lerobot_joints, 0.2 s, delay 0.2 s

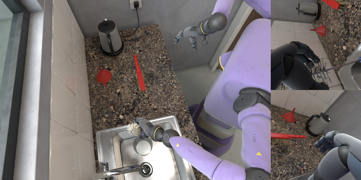R joints 117 4 -89 102 -102 93 -82, 410 59 1252, 0 0 -100, 100 0 0, 83, tips 17 -11 104, 26 92 107, 7 92 107. L joints 31 119 -53 123 37 -13 19, 392 547 1140, 42 51 -75, -81 59 -5, 47, tips 17 -10 106, 26 -73 107, 7 -73 107. Torso joints 444. Camera 248 679 1971, 30 -33 -90, -83 -55 -7
{"right_j1.pos": 117.3, "right_j2.pos": 4.3, "right_j3.pos": -88.7, "right_j4.pos": 102.2, "right_j5.pos": -102.0, "right_j6.pos": 92.9, "right_j7.pos": -82.4, "right_grip.pos": 100, "right_thumb_x.pos": 16.7, "right_thumb_y.pos": -10.8, "right_thumb_z.pos": 104.2, "right_index_x.pos": 26.3, "right_index_y.pos": 91.8, "right_index_z.pos": 106.6, "right_middle_x.pos": 7.2, "right_middle_y.pos": 91.8, "right_middle_z.pos": 106.6, "left_j1.pos": 31.4, "left_j2.pos": 118.8, "left_j3.pos": -53.0, "left_j4.pos": 122.7, "left_j5.pos": 37.1, "left_j6.pos": -12.7, "left_j7.pos": 19.0, "left_grip.pos": 57, "left_thumb_x.pos": 16.7, "left_thumb_y.pos": -10.2, "left_thumb_z.pos": 105.7, "left_index_x.pos": 26.3, "left_index_y.pos": -72.7, "left_index_z.pos": 106.6, "left_middle_x.pos": 7.2, "left_middle_y.pos": -72.7, "left_middle_z.pos": 106.6, "t1.pos": 443.7}

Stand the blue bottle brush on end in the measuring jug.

{"right_j1.pos": 117.3, "right_j2.pos": 4.3, "right_j3.pos": -88.7, "right_j4.pos": 102.2, "right_j5.pos": -102.0, "right_j6.pos": 92.9, "right_j7.pos": -82.4, "right_grip.pos": 100, "right_thumb_x.pos": 16.7, "right_thumb_y.pos": -10.8, "right_thumb_z.pos": 104.2, "right_index_x.pos": 26.3, "right_index_y.pos": 91.7, "right_index_z.pos": 106.6, "right_middle_x.pos": 7.2, "right_middle_y.pos": 91.7, "right_middle_z.pos": 106.6, "left_j1.pos": 31.0, "left_j2.pos": 121.0, "left_j3.pos": -56.4, "left_j4.pos": 119.2, "left_j5.pos": 32.6, "left_j6.pos": -4.3, "left_j7.pos": 13.7, "left_grip.pos": 39, "left_thumb_x.pos": 19.0, "left_thumb_y.pos": -43.2, "left_thumb_z.pos": 97.4, "left_index_x.pos": 26.3, "left_index_y.pos": -47.9, "left_index_z.pos": 100.5, "left_middle_x.pos": 7.2, "left_middle_y.pos": -58.9, "left_middle_z.pos": 104.5, "t1.pos": 443.7}
